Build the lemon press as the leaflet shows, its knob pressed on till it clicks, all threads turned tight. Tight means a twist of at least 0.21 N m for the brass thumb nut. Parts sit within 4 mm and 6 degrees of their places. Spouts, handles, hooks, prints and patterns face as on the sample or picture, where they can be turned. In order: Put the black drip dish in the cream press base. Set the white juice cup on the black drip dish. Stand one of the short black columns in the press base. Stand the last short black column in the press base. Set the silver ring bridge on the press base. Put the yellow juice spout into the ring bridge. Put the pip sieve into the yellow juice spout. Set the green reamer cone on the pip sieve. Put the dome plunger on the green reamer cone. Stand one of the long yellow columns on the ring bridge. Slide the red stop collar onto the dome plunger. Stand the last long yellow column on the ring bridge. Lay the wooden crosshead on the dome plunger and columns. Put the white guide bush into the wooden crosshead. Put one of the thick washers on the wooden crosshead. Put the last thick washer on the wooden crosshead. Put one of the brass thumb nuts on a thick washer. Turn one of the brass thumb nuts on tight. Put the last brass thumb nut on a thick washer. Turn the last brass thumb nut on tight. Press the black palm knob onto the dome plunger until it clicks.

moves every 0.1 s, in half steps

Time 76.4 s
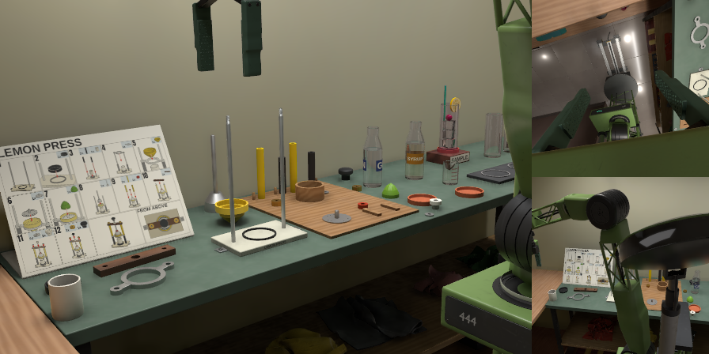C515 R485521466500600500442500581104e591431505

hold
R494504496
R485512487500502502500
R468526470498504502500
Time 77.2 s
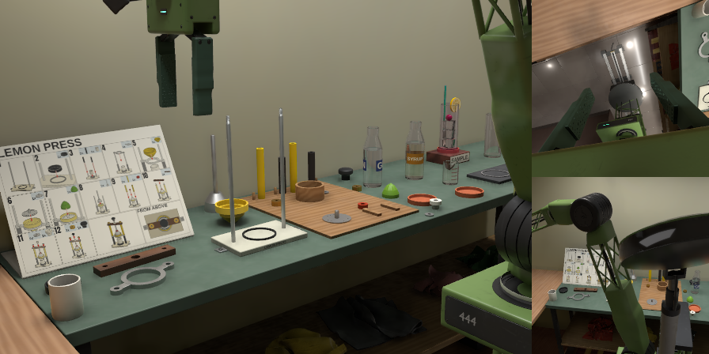C515 R470533452496600497446500584088e576435498

R428558435495506508500
R426558435495506508500
R428558435498506506500
R428558433498506506500
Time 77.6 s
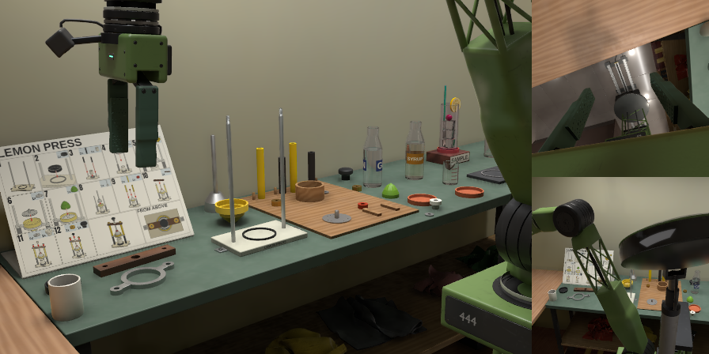C515 R455546438492600496450500587088e560442488

R428558433495506508500
R428556435495508508500
R426556435495508508500
R426558435496506506500
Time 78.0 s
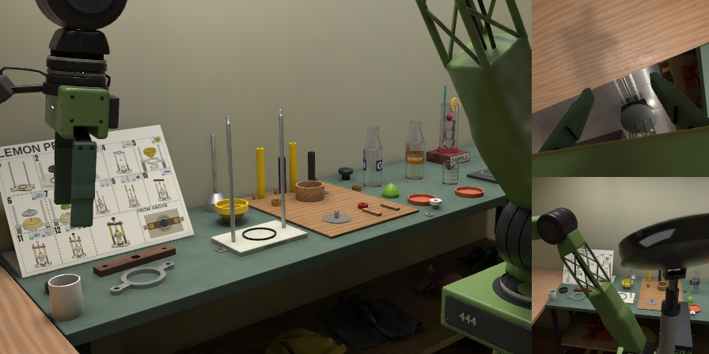C515 R439558424487599494455500589088e545450478

R428556435496506506500
R428556435497506508500
R428556435497506508500
R428556435495506508500
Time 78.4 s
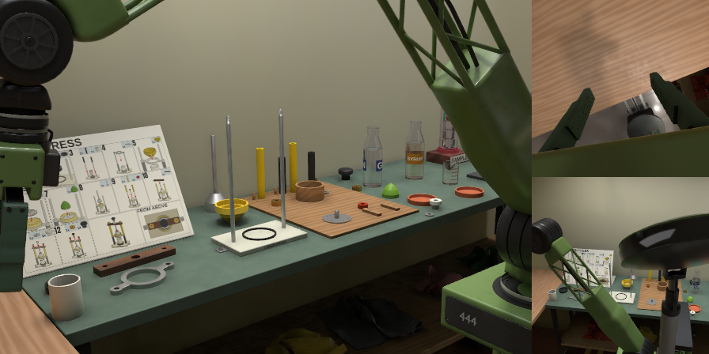C515 R424570410483598492458500591088e530462467

R426558435495506508500
R428558435497508508500
R428558437497508508500
R428556435497506508500
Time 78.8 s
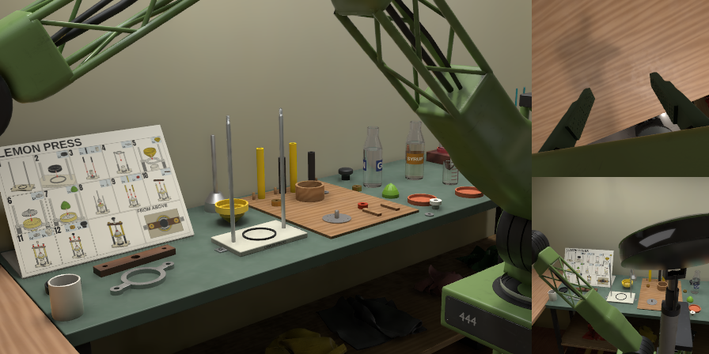C515 R409582396478597492463500593088e517476457

R426556435497506508500
R426558435497506508500
R426558437495506508500
R428556437497506508500
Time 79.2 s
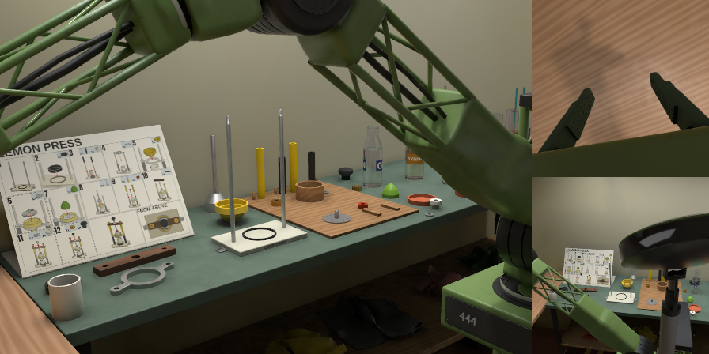C515 R393594382473596491468500595088e505493446

R428556437497506508500
R428554435498506506500
R432552439498506506500
R445542452498506506500
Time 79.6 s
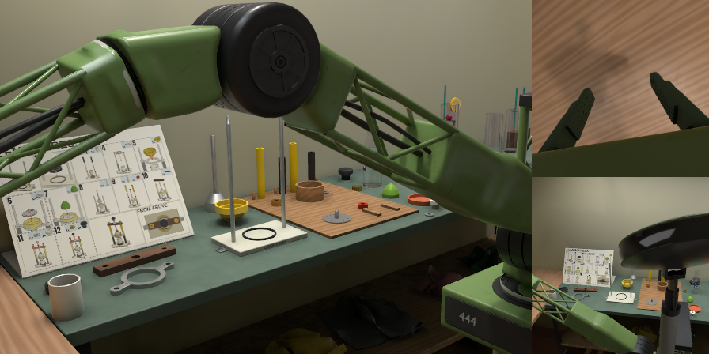C515 R379606369469595491472500596088e494514436

R462528469498504506500
R479512485
hold
hold
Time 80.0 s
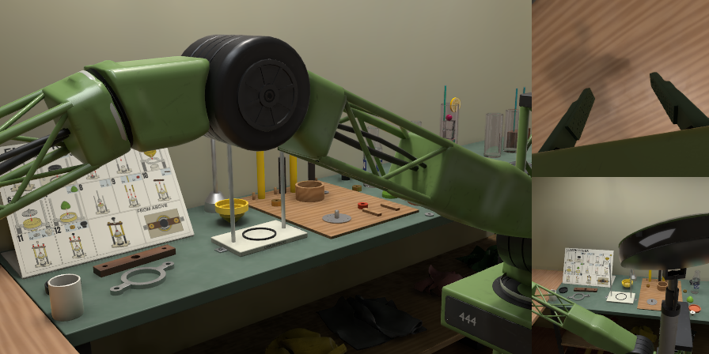C515 R375609366467594491473500596088e490523433

hold
hold
B497500497
B489500489
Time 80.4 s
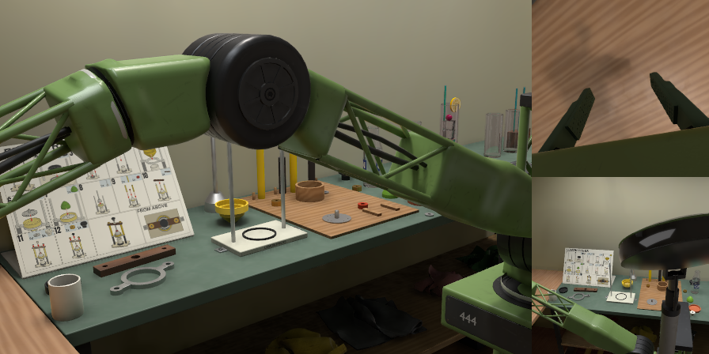C515 R375609368467594491474500596088e491522433

B477500477
B465499466
B455498457
B447497449
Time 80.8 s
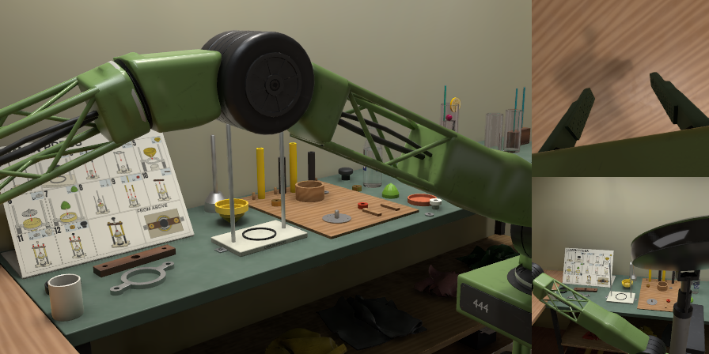C515 R372609405466594495484500599088e494522454

B441495443
B437491439
B436488437
B437485438
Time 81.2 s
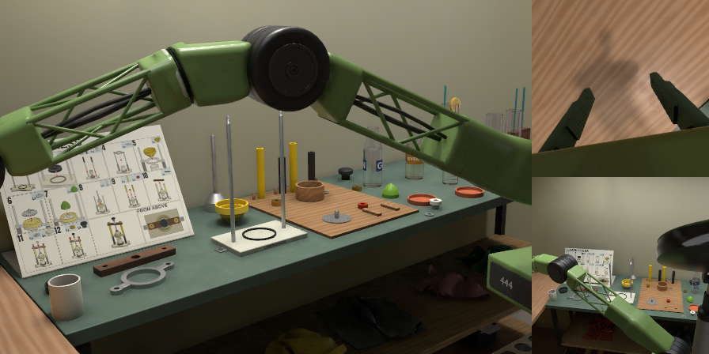C515 R376609473466594501502500600088e504522498

B441483441
B447483446
B455483452
B464484461
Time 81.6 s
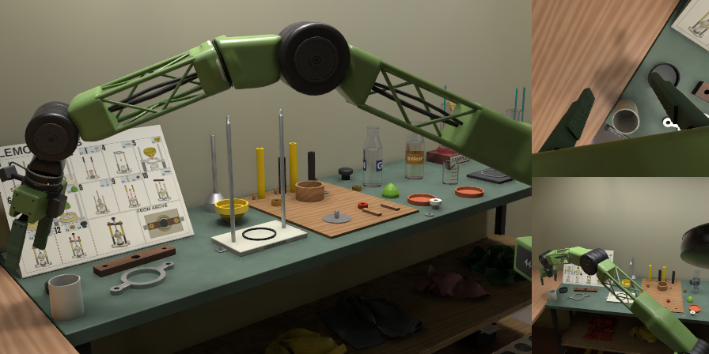C515 R386608532466594506518500598088e517522539

B474487471
B484492482
hold
hold
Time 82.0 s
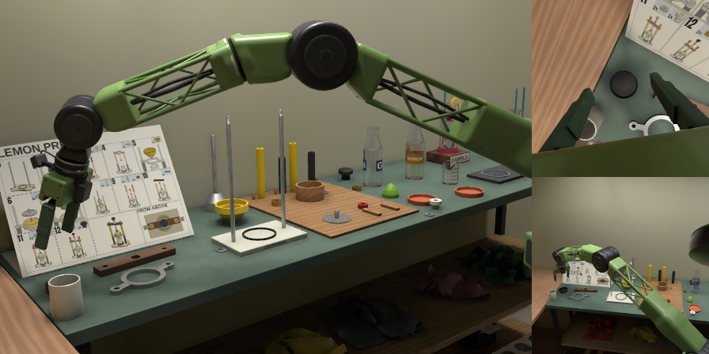C515 R390608550467594507522501598088e523522554

hold
hold
hold
hold
R500502500
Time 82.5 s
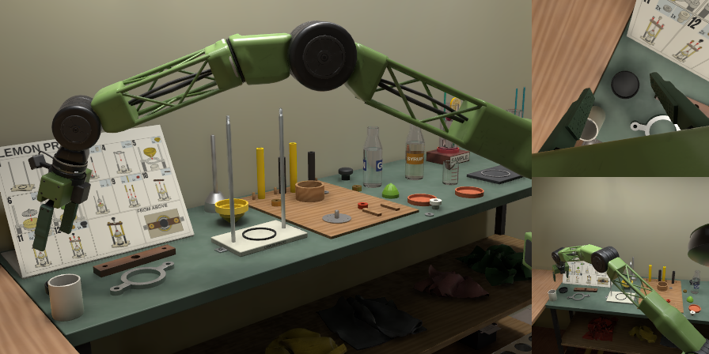C515 R390609549467594507522500598088e523522553

R500512500e500512500
R500528500e500528500
R500542500e500540500
R500544500e500542500
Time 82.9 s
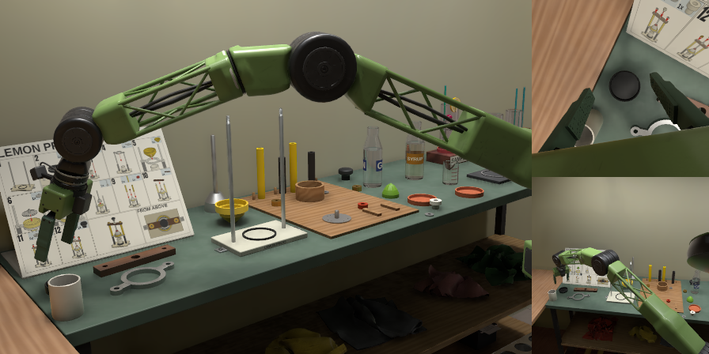C515 R390615549467594507522500598088e523527553

R500536500e500540500
R500522500e500526500
hold
hold
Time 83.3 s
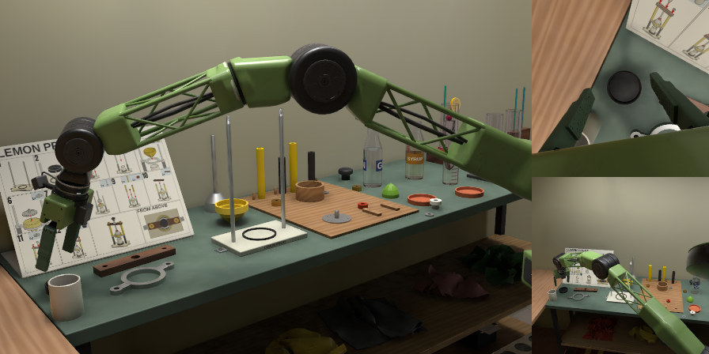C515 R390619549467594507522500598088e523533553

R500500500
hold
hold
R502506500
R504514500
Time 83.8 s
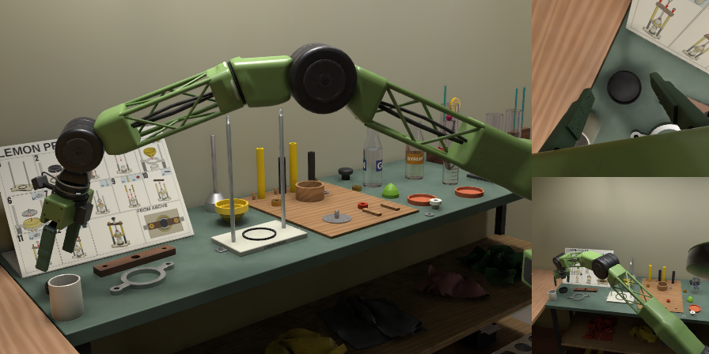C515 R390619549467594507522500598088e523533553

R506530498
R506546498500498500500
R506552498
R504546500
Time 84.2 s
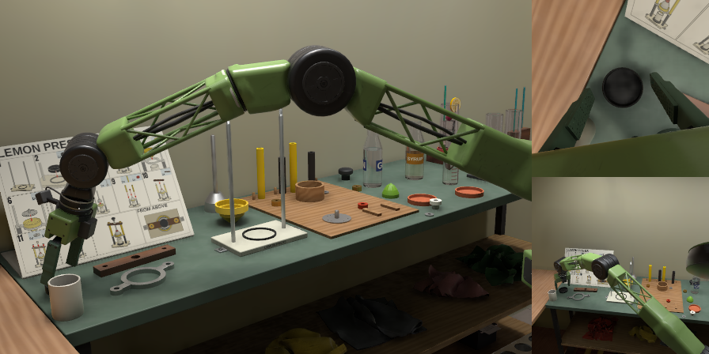C515 R391628549467594507521500598088e522534553

R500532500
R500524500
R500512500
R500504500
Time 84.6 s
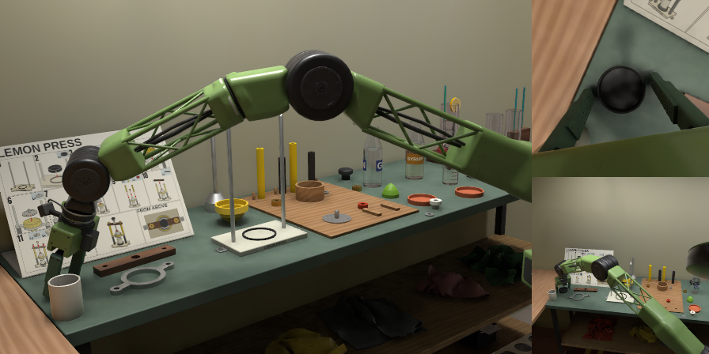C515 R391633549467594507521500598088e521536553

hold
hold
R500500500500500500478
hold
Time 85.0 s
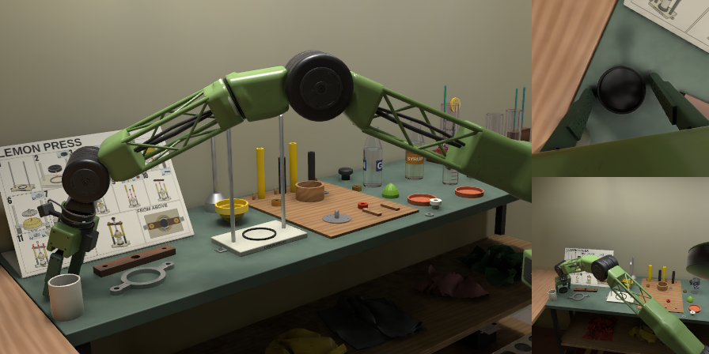C515 R391633549467594507521500598081e521536553

hold
hold
hold
R500492500
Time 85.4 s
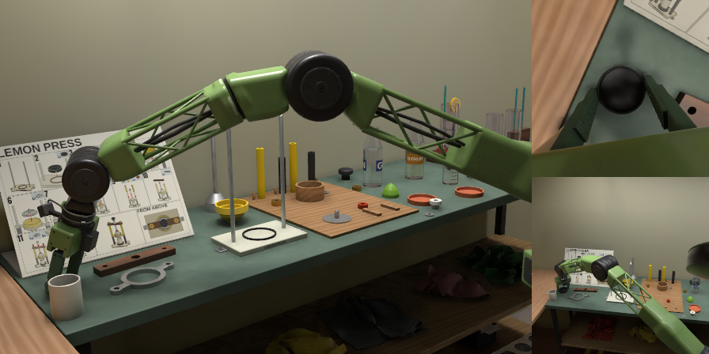C515 R391633549467594507521500598070e521536553

R502478500500500500496
R510454503500502500500
R526434508500504500500
R551430517500508500500
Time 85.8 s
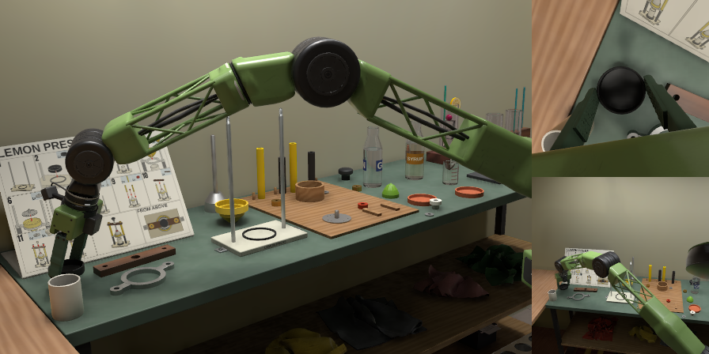C515 R395623550467594508523500597070e525530553

R577442525500510500500
R594462530500512500500
R604476533500514498500
R606490535500516498500
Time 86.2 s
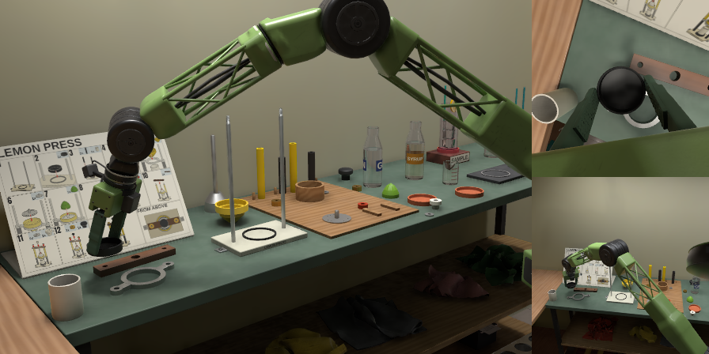C515 R415615557467594511532500595070e538508556

R606496535500516498500
R608500533500514498500
R608502533500514498500
R606504533500516498500
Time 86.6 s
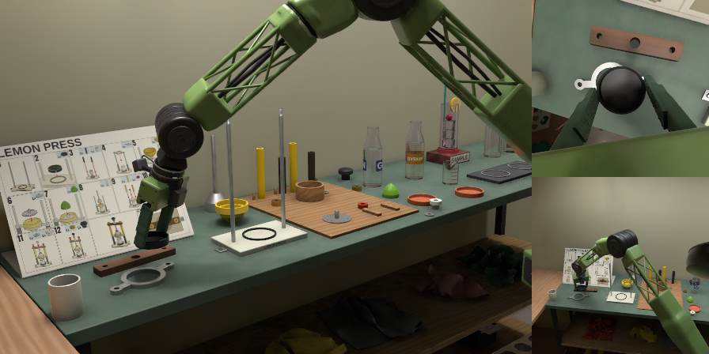C515 R438615564468594514542501591070e552492559

R606504535500516498500
R606504535500516498500
R608504535500514498500
R606504533500514498500
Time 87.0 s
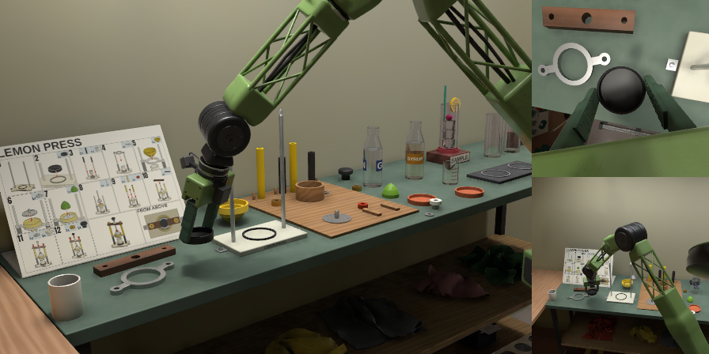C515 R461616572470594518552500585070e564481562

R606504533500516498500
R606504537500516498500
R606504541500514498500
R599504551500514500500
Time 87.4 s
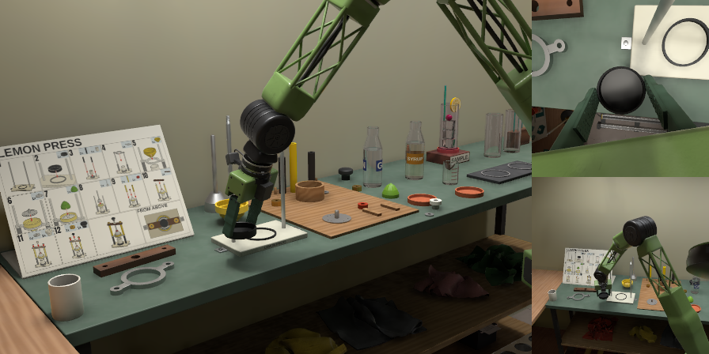C515 R483617580473594520561501579070e575472566

R590508562500516500500
R569512579500516498500
R540514593500514498500
R510516599500514498500
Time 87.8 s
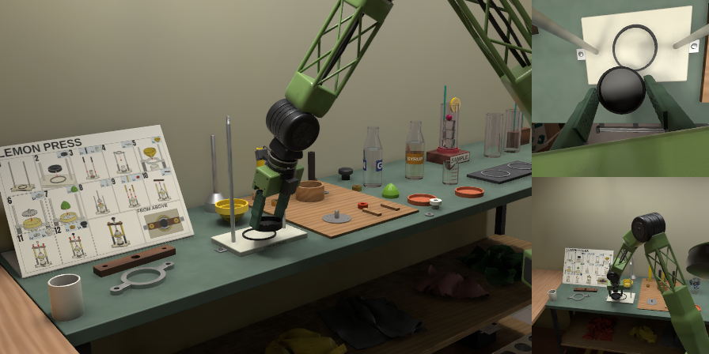C515 R495620598475594523569501572070e581468574

R484516595500514498500
R471510576502512500500
R475506550502508500500
R484502525
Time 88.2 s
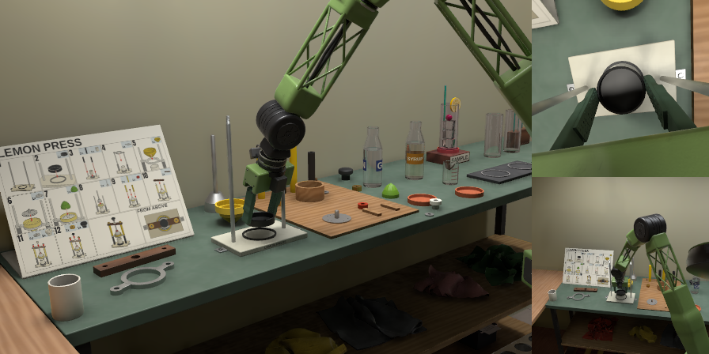C515 R490622612478594525575500567070e576472583

hold
hold
hold
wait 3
R498500500
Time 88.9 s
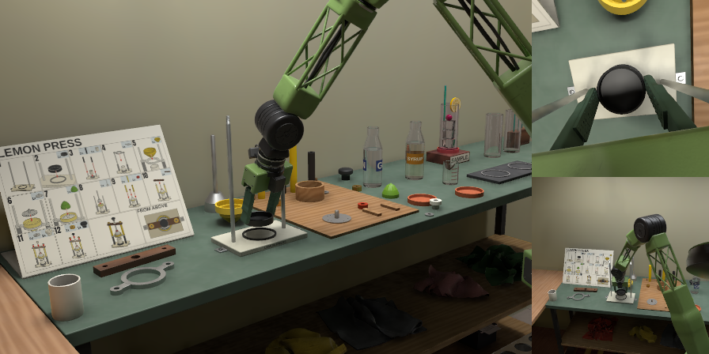C515 R490622612478594525575500567070e576472583

hold
hold
hold
R502510498
R502524498
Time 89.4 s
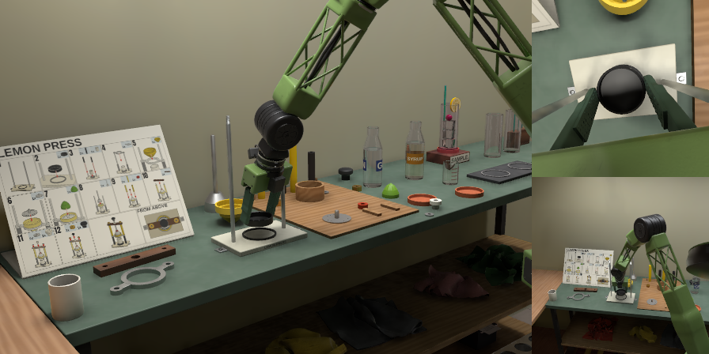C515 R490622612478594525575500567070e575473583

R500532500
R500532500
R502524500500502500500
R500516500
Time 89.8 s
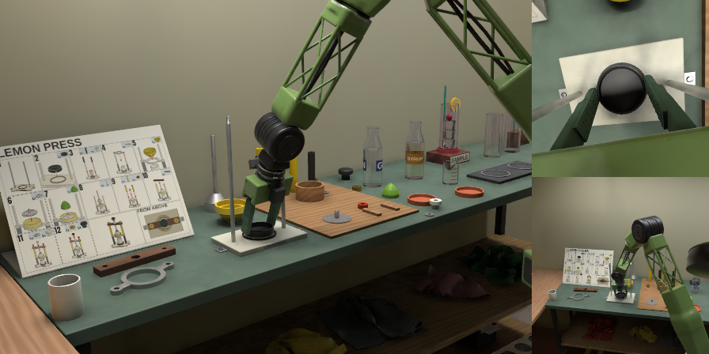C515 R490629612478594526575500566070e571476584

R500508500
hold
hold
hold
R500500500500500500510
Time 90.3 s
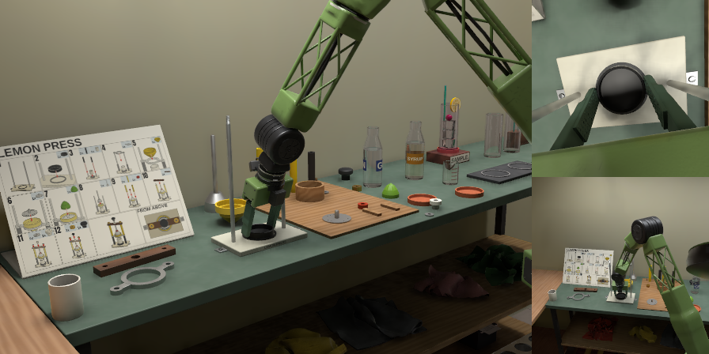C515 R490630612478594526575500566070e571476584

R500500500500500500508
hold
hold
hold
hold
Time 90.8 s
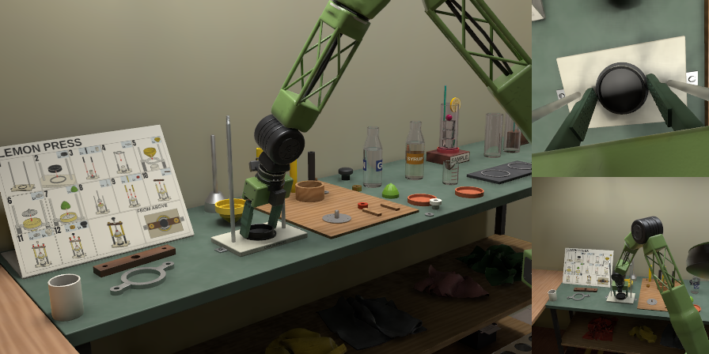C515 R490630612478594526575500566078e571476584

R500486500
R502468496
R511446485
R524436468
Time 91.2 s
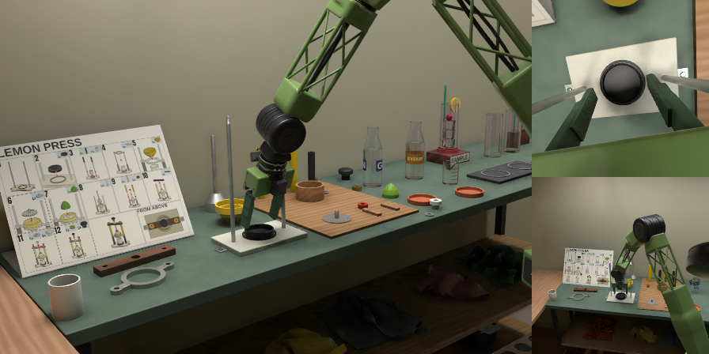C515 R492622610478594526575500566078e575473583

R540440442
R549452423500500500497
R536466412
R514474411
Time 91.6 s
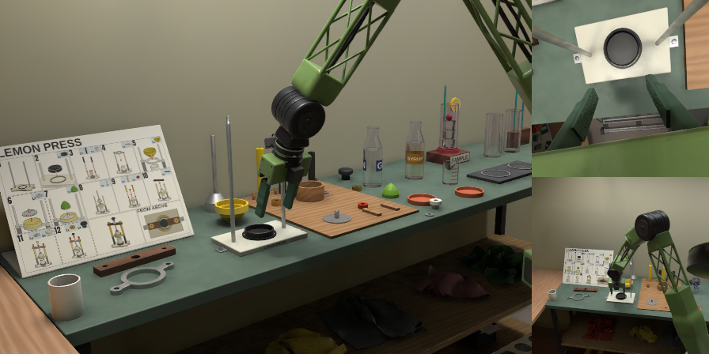C515 R500612594477594526575500566075e587464573

R480482410
R450484413
R425488417
R415490426
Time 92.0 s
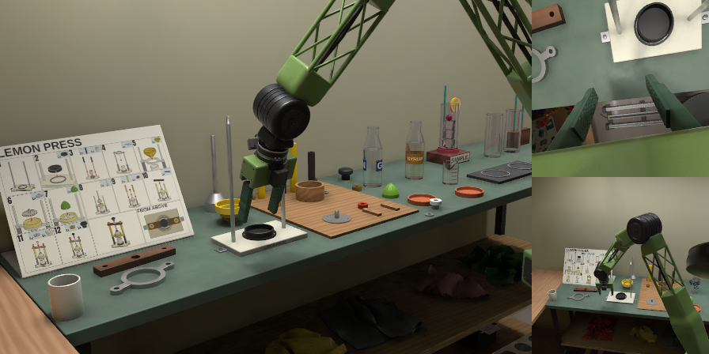C515 R488609575478594526575500566075e584465563

R408492434
R406492438
R406494440
R406494442
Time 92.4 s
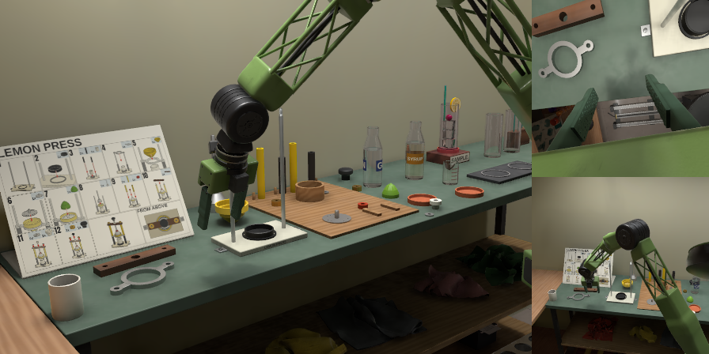C515 R469607562478594526575500566075e573473556

R404494442
R404494442
R404494442
R404494442
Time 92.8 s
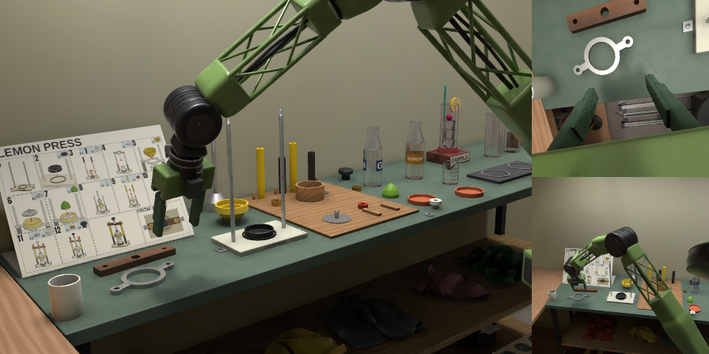C515 R448606549478594526575500566075e561484549

R404494442
R404494442
R404494442
R404498442
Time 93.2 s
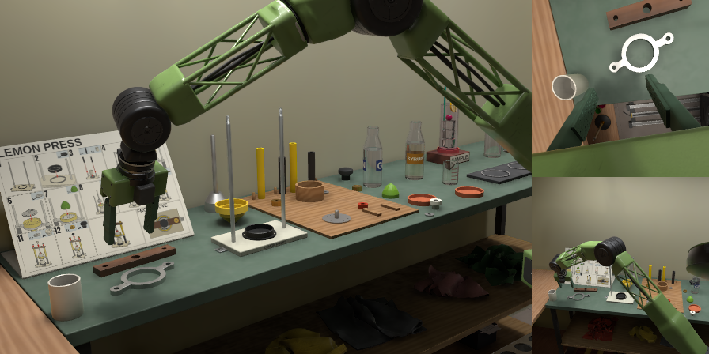C515 R428604537478594526575499566075e548498541

R404500440
R404506442
R411514448
R421524453
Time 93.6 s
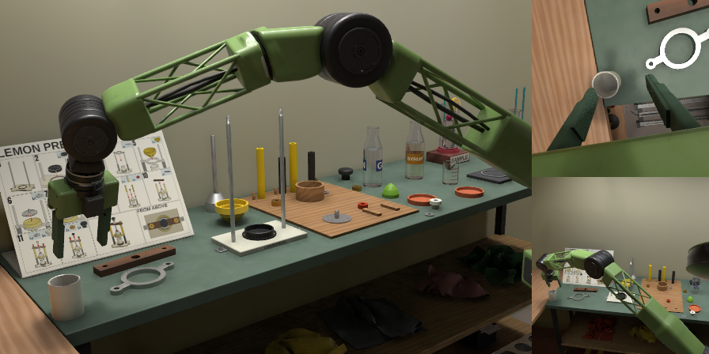C515 R409606524478594526575499566075e534519534

R446528466
R471528484
R490514497
hold
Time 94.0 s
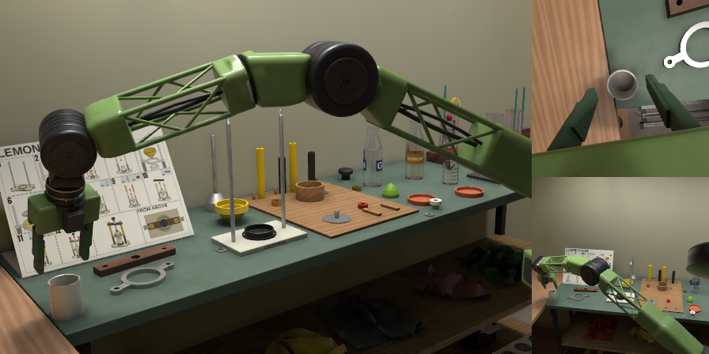C515 R403610521478594526575500566075e528530531

hold
hold
R500510500
R500520500
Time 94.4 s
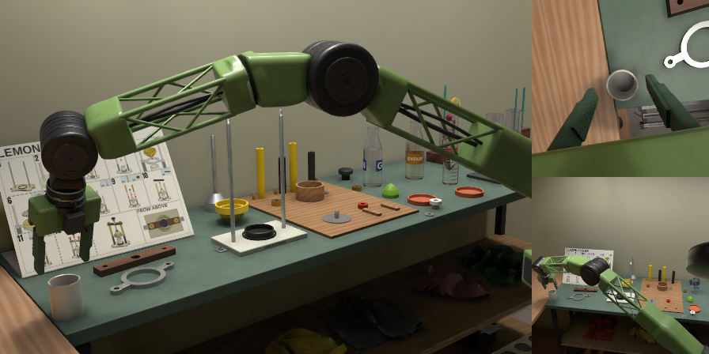C515 R403612521478594526575500566075e528530531

R500536500
R500548500
R500550500
R500542498
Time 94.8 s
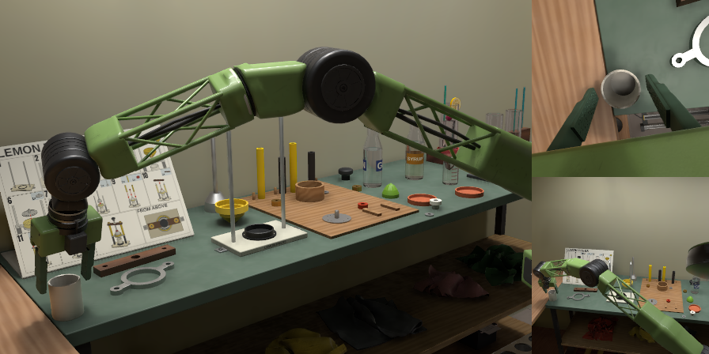C515 R403621521478594526575500566075e526533530

R500528500
R500518500
R500508500
hold
